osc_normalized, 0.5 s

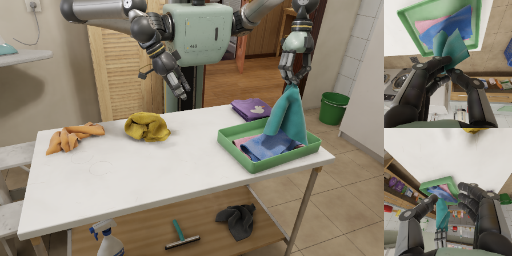R 527 -270 999, 26 46 -85, -95 28 -13, 40, tips 0 -30 145, 23 28 147, 0 28 147, -23 28 147. L 689 53 1063, 22 -11 -97, 24 97 -6, 0, tips 0 5 143, 23 -2 144, 0 -12 148, -23 -1 144. Base. Camera 1327 -592 1374, -78 36 -51, 40 92 3

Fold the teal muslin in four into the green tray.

[-0.053, 0.161, -0.022, 0.216, -0.026, -0.126, 0.40, 0.000, 0.007, 0.000, 0.000, -0.008, 0.000, 0.000, -0.007, 0.000, 0.000, 0.000, 0.000, -0.163, -0.234, 0.042, -0.042, 0.064, 0.494, 1.00, 0.000, 0.000, 0.000, 0.000, 0.000, 0.000, 0.000, 0.000, 0.000, 0.000, 0.000, 0.000, 0.000, 0.000, 0.000]
